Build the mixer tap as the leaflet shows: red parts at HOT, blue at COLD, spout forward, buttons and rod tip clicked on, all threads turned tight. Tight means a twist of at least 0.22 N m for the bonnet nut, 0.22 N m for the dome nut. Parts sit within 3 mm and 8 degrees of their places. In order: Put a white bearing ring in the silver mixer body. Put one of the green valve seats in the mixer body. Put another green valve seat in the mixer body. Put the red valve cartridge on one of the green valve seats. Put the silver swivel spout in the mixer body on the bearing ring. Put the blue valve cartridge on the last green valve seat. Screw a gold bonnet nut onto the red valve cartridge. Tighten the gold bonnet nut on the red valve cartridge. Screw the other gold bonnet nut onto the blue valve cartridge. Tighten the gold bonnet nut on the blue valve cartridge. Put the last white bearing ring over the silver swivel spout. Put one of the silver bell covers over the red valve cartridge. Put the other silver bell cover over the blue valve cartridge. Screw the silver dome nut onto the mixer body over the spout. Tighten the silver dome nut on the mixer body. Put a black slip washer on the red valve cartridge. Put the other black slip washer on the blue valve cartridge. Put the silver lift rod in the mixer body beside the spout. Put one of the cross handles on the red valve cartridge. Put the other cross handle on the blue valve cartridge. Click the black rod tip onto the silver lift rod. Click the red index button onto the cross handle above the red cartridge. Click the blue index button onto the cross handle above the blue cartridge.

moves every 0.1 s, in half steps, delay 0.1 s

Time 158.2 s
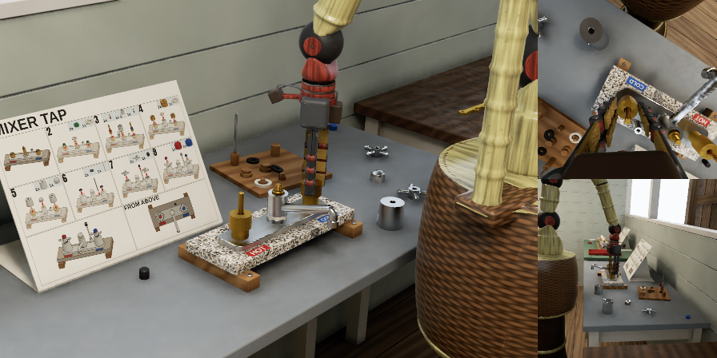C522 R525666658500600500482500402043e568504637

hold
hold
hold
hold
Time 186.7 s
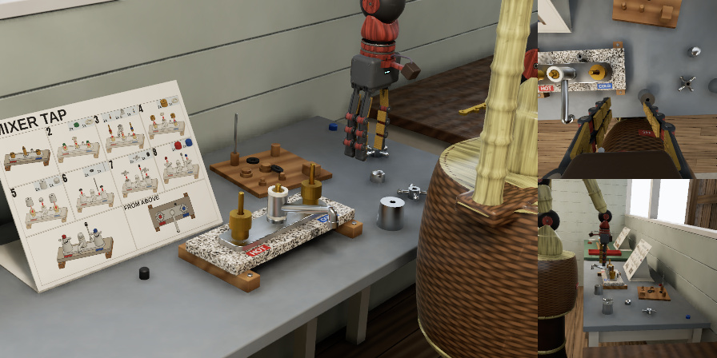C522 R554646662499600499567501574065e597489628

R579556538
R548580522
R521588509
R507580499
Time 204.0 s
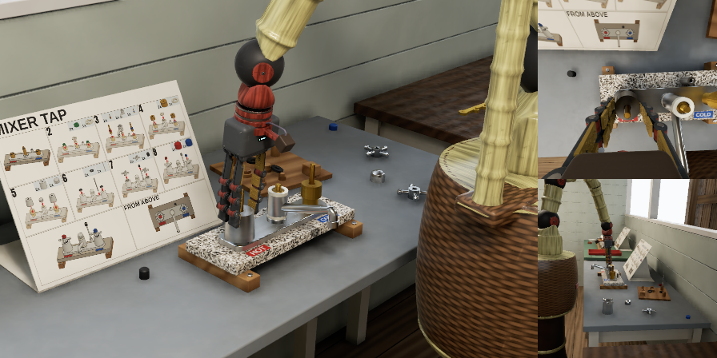C522 R492664620492599508567500574048e554507614

hold
hold
hold
hold
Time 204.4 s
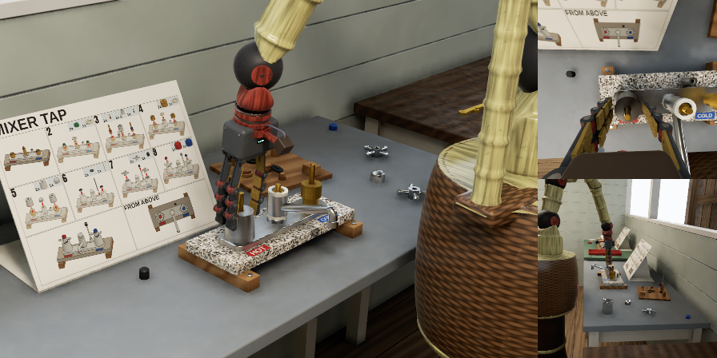C522 R492665620492599508567499574059e554508614

hold
hold
R503474500500500500505
R503448500
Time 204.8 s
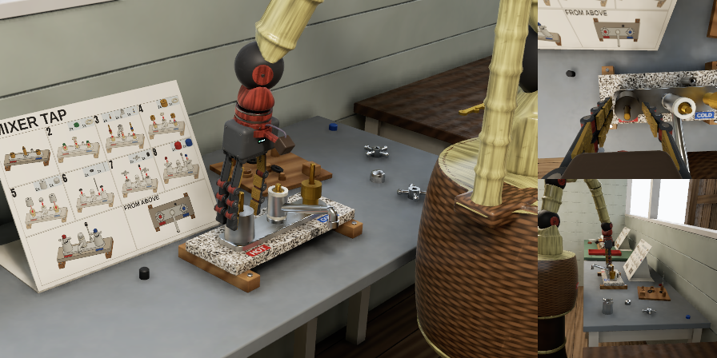C522 R492665620492599508567499574059e554508614

R504416502
R513404510
R537416531
R565444558500500497500
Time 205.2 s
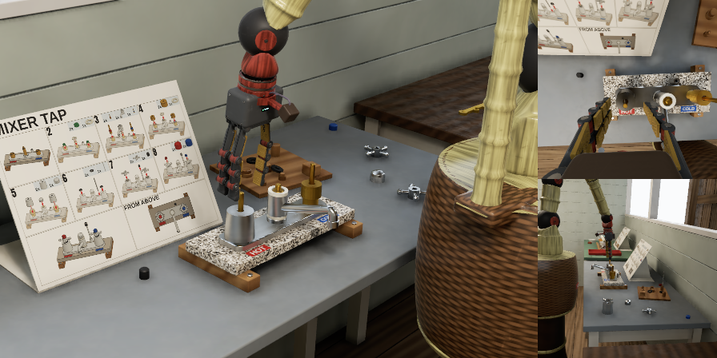C522 R494649622491599508567500574064e564499614

R583470573499500496500
R586484579
R587494578
R589496577500500497500
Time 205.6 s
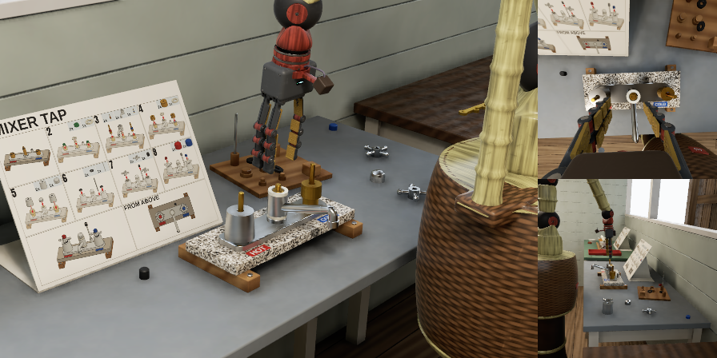C522 R510643636492599507567500575064e577492619

R590496575499500496500
R590498578
R589498580500500497500
R589498580500500497500
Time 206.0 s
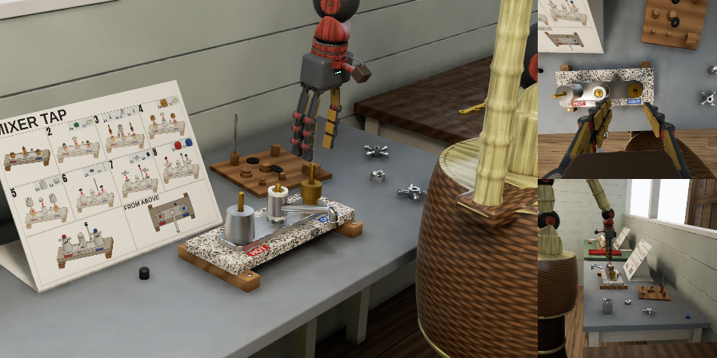C522 R528643652493600505567500575064e587490624

R589498580500500497500
R589498580500502497500
R589498580499502496500
R590498578500500494500
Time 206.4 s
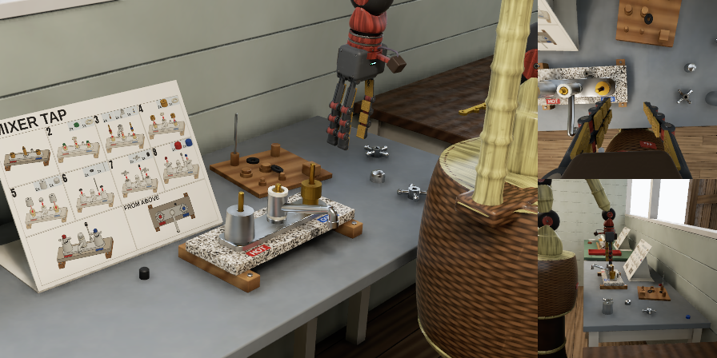C522 R545643668494600504567501574064e595488629

R590498578
R590496578502500496500
R589496580
R589498580500500494500
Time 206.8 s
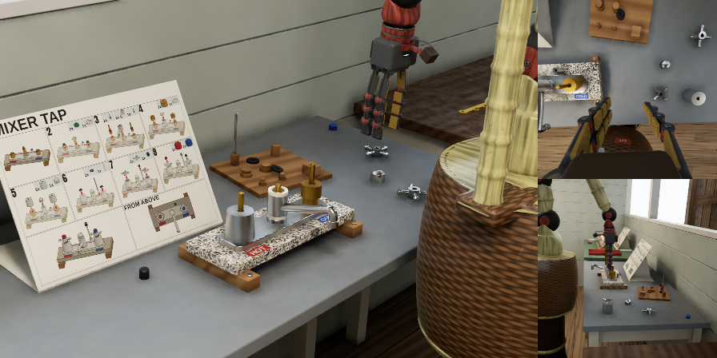C522 R563643684495600502567501575064e601488634

R589500580
R589500580499500496500
R589498580
R590502578
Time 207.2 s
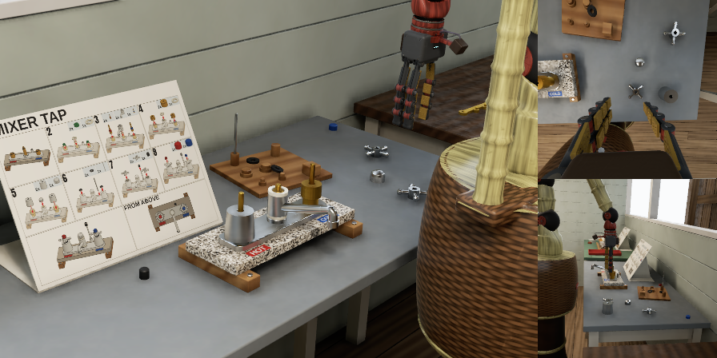C522 R581643700497600501566502575064e605489642

R589512577500500494500
R585526575
R574550566
R562572555
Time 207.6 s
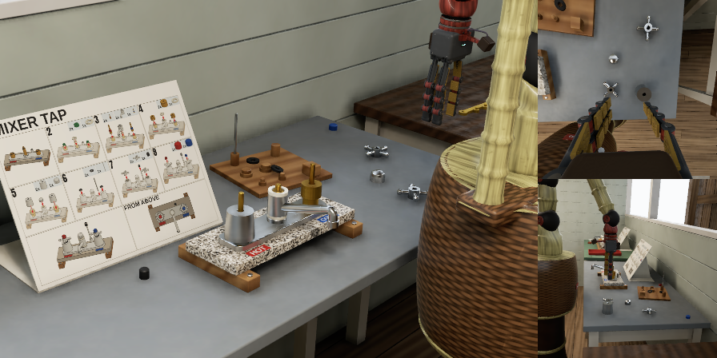C522 R598647716498600500566501575064e609493654

R543586535502500496500
R527586519
R512574505
R504556499502500499500
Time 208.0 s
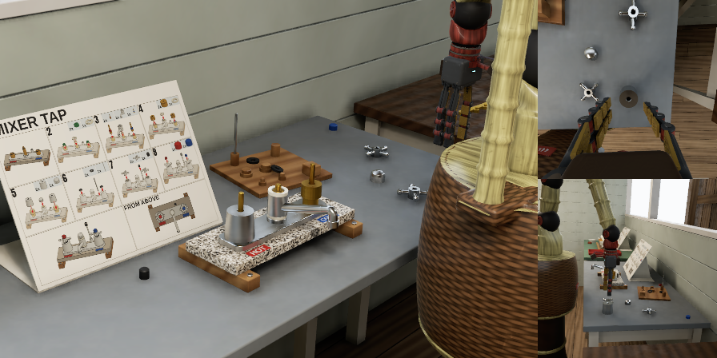C522 R606664723499600499566501575064e612503670

R500536497
R499520498
hold
R500500497
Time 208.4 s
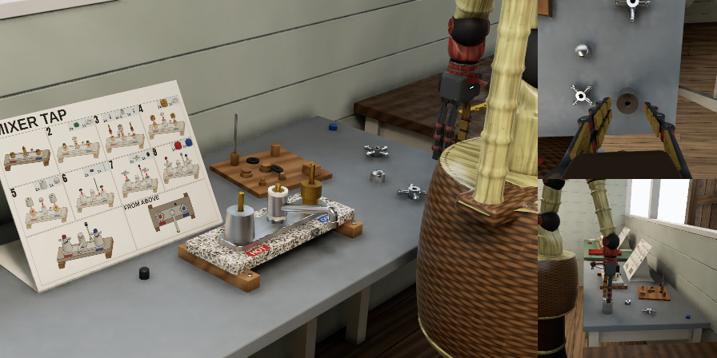C522 R606671723500600500566501575064e611509677

hold
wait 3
R499496496
R496496495
hold
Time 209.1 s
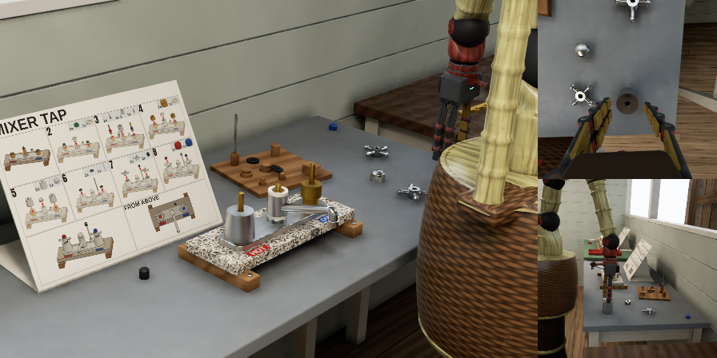C522 R606672723500600500566500575064e611509677

hold
R500498497
hold
R500504497
R500516500
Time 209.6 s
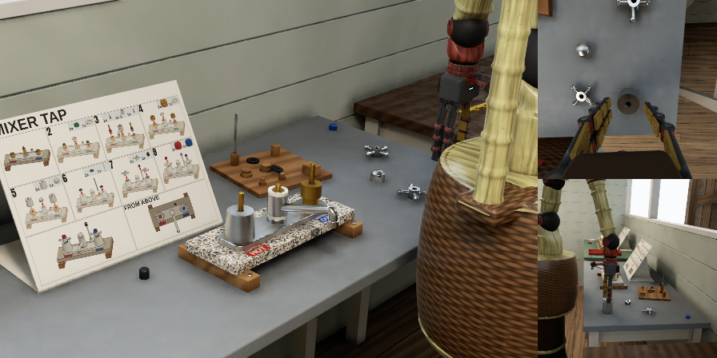C522 R606672723500600500566500575064e611509677

R499526498
R499528498
R499520498
R500514497
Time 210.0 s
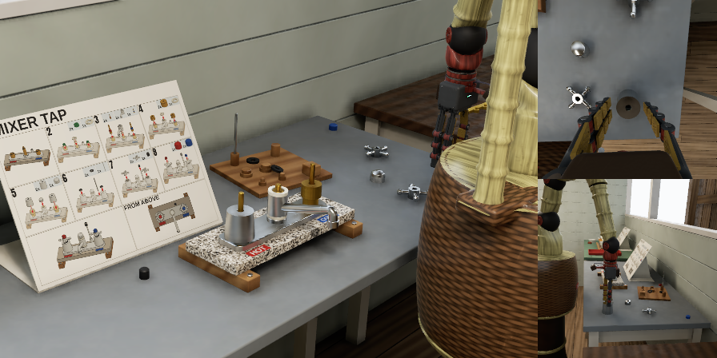C522 R606677723500600500566501575064e610513680

R500506497
hold
hold
hold
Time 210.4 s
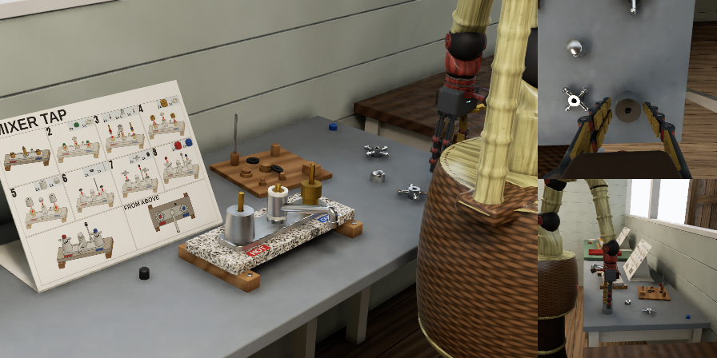C522 R606679723500600500566500575064e610514682

R500498497500500500460
R500498497500500500460
R500496497500502500460
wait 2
R500498497502498499460
R499498498502498499460
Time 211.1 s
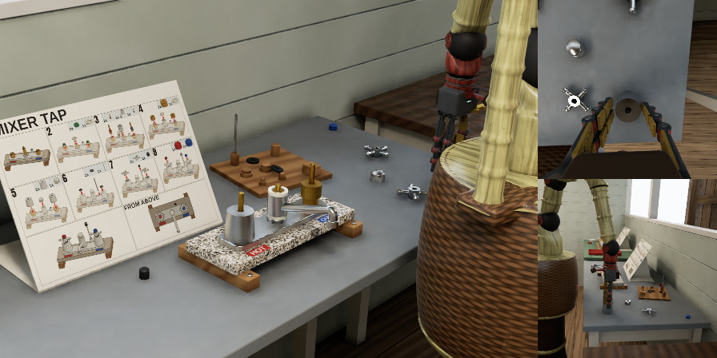C522 R606679723500600500567500574052e610514682

R499498496500500500460
R500498497500500500490
R500498497500500500490
R500498497500500500490
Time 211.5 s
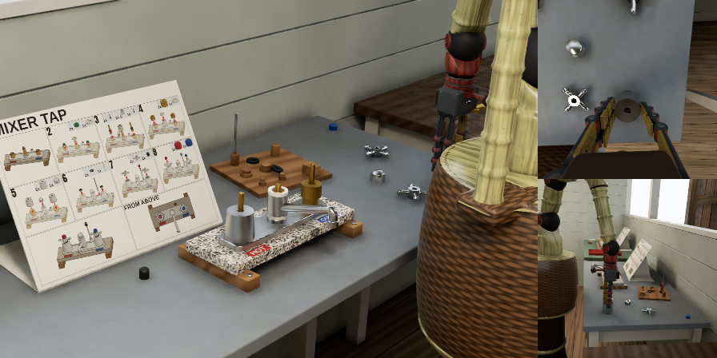C522 R606679723500600500566500575049e610514682

hold
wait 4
R500476497
R500450497
R498416501
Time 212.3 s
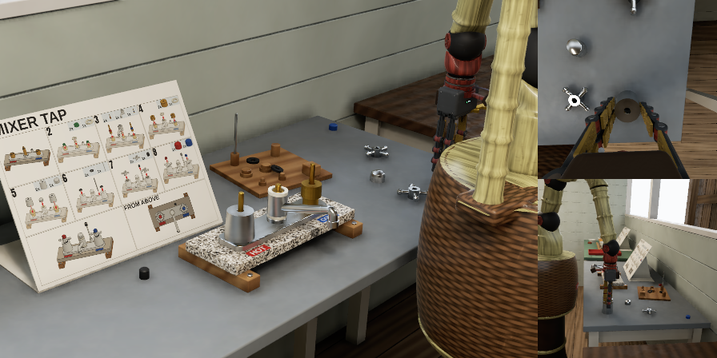C522 R606678723500600500567500575049e610514681

R499396498
R496384495
R491382492
R477388483
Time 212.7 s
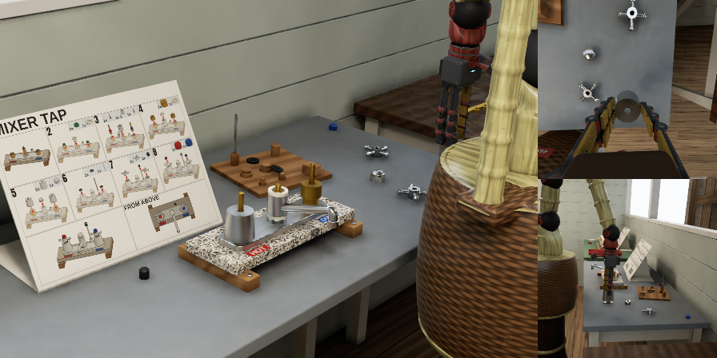C522 R606659723500600500567500575049e612501668

R463396469
R441416453
R425438440
R416464429
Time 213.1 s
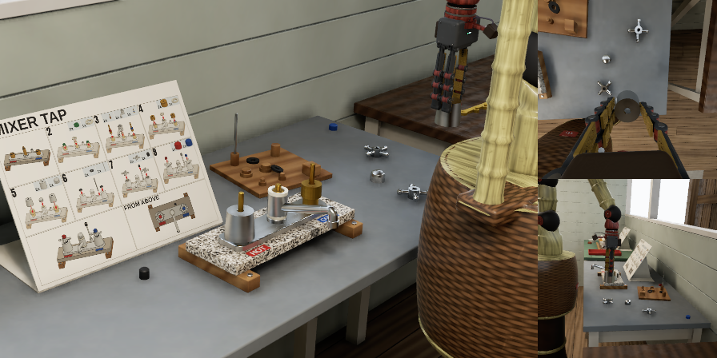C522 R598638718500600501567499575049e611490650

R412480428
R411492426
R411496423
R411498423
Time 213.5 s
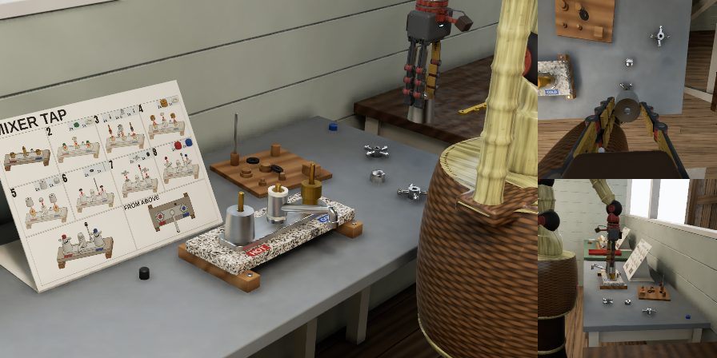C522 R580634703501600501567499575049e607487639

R410496425
R410496425
R410498425
R412498425
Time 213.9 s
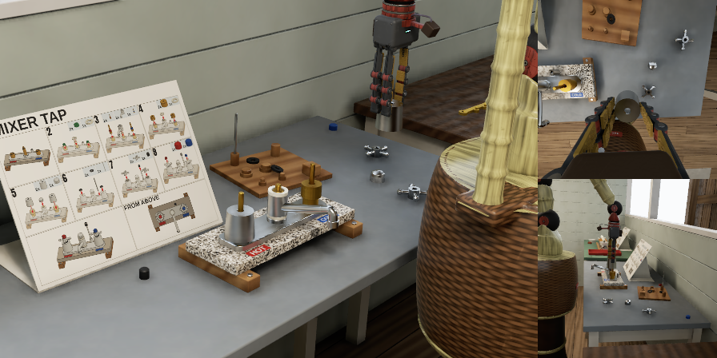C522 R562634688501600501567499575049e602486633

R412498425
R411498426
R411500426
R416504429
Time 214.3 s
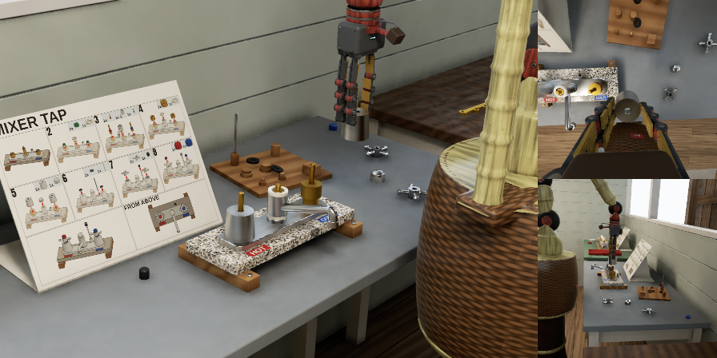C522 R543634673501600501567499575049e597486629

R426508437
R443516449
R459522464
R480522480
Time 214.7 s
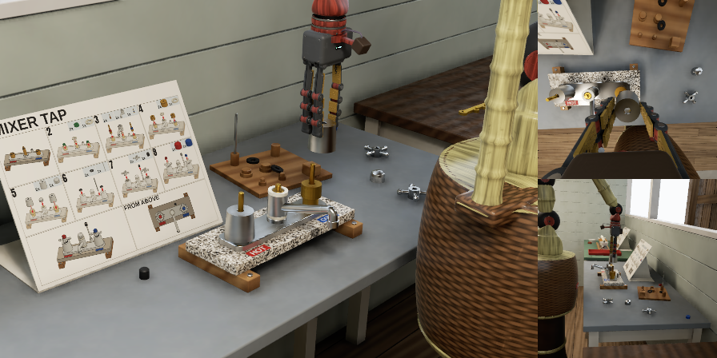C522 R527636660501600500567499575049e588488628

R493516495
R503508500
hold
hold
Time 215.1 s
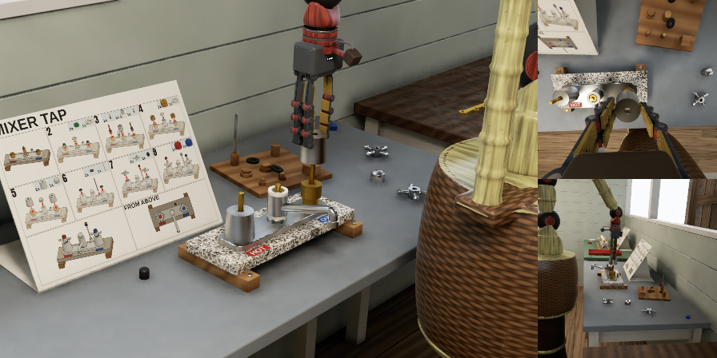C522 R525640658500600499567500575049e584490629

hold
hold
hold
R504496502
hold
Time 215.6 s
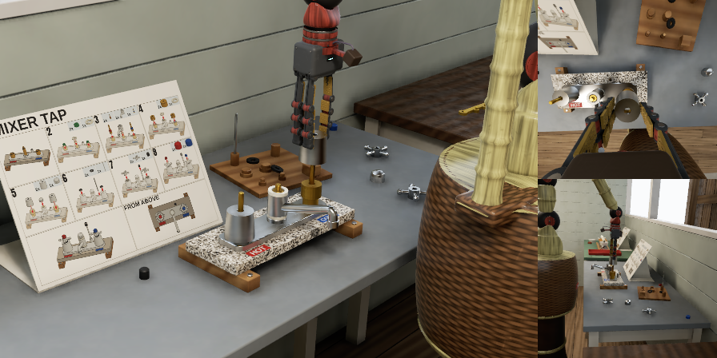C522 R524641658500600500567500575049e584490629

hold
hold
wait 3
R504512499
R504528499
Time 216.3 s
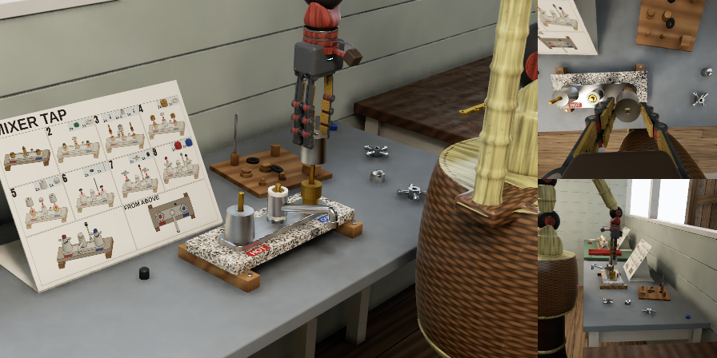C522 R525640658500600500567500575049e584490629

R504538499
R503536500
R504536499
R503532500
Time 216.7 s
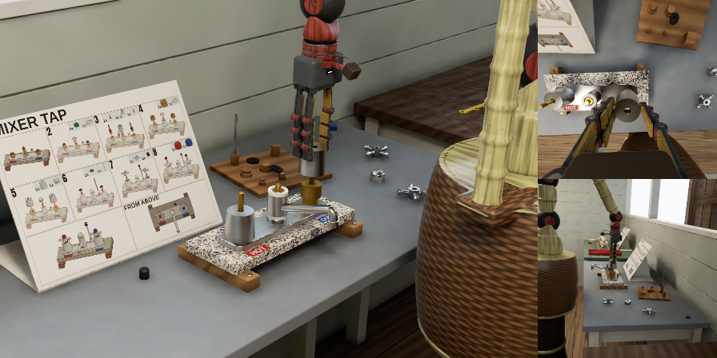C522 R525648658500600499567500575049e579494632

R503524500
R503516500
R504512499
R504510499
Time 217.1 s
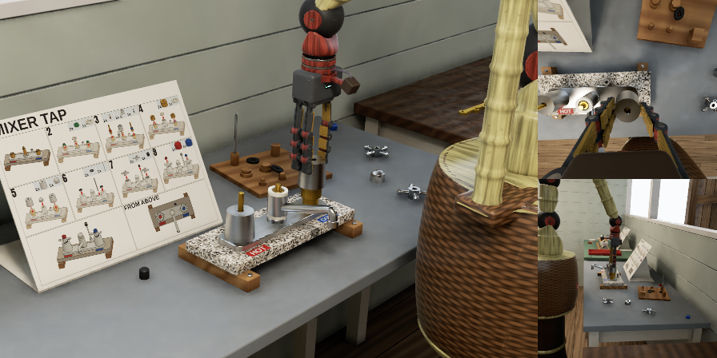C522 R525654658500600500567500575049e575497634

R503504500
hold
hold
R503510500
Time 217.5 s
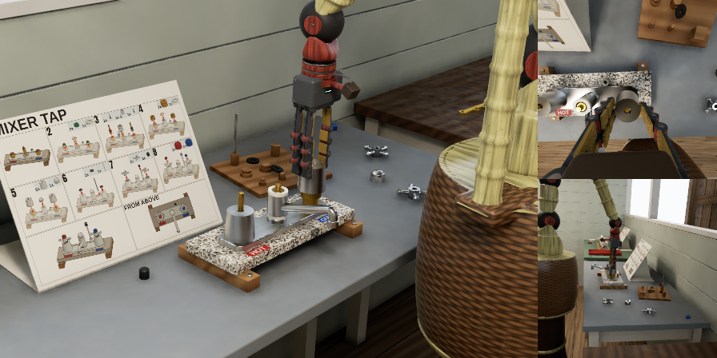C522 R525656658500600500567500575049e574498634

R502526499
R503534497
R503532500
R504524499
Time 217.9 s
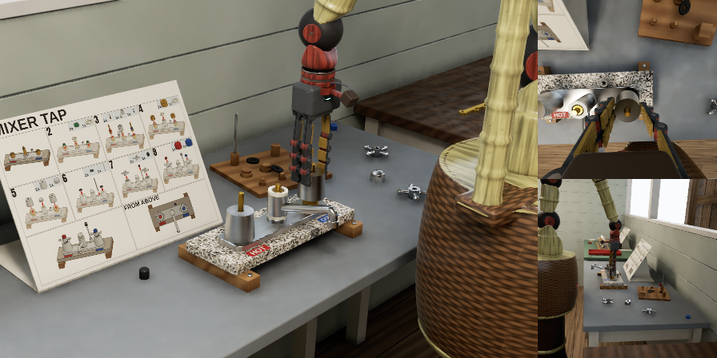C522 R525661658500600500567500575049e570500636

R503514500
R504504499
hold
hold
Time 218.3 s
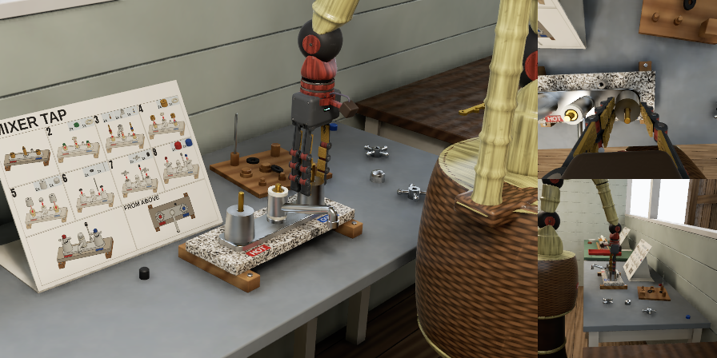C522 R525665658500600500567500575049e568503637

hold
R502500499500500500511
hold
hold
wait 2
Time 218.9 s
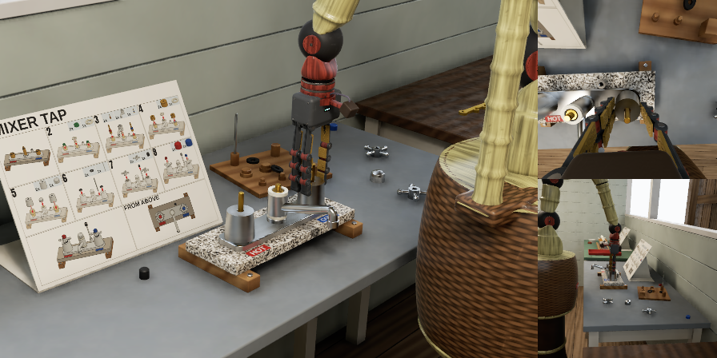C522 R525665658500600500567500575049e568503637

R503496500
hold
hold
hold
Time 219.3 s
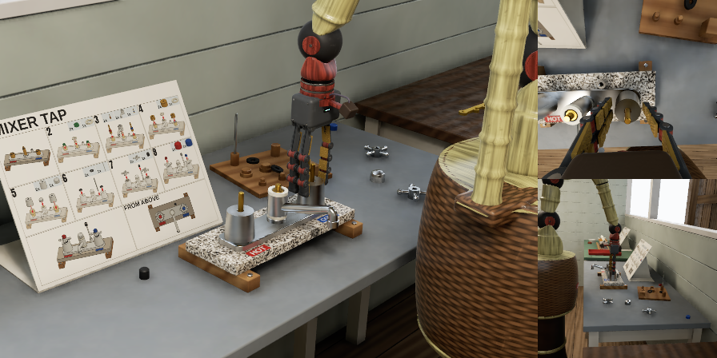C522 R525665658500600500567500575060e568503637

hold
R503474500
R503446500
R505416503500496500500
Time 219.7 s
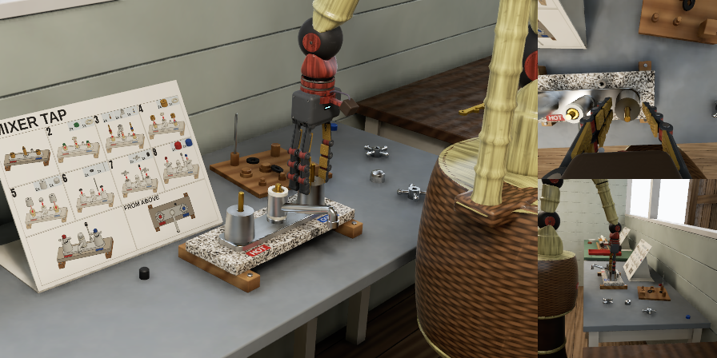C522 R525662658500600500567500575060e568502637

R510402512500488500500
R524418537500476500500
R538446563500466500500
R545474572500460497500
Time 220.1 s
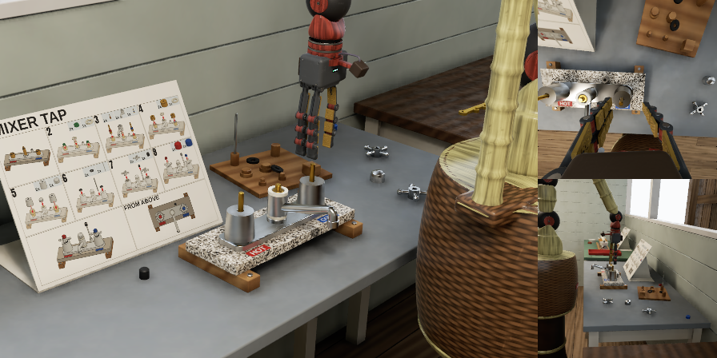C522 R528646663499600500557501582060e581493632

R544486570500460497500
R542494564502460499500
R541496560502460499500
R539496556502460499500
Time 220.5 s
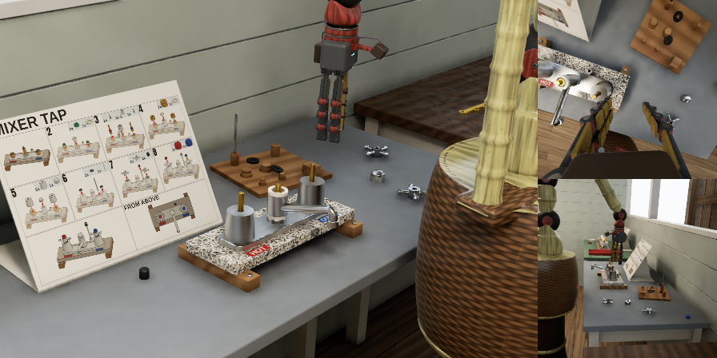C522 R536643677499600499532501595060e586491637

R538498554502460499500
R537498555502460499500
R535498554500458500500
R534498552501460502500
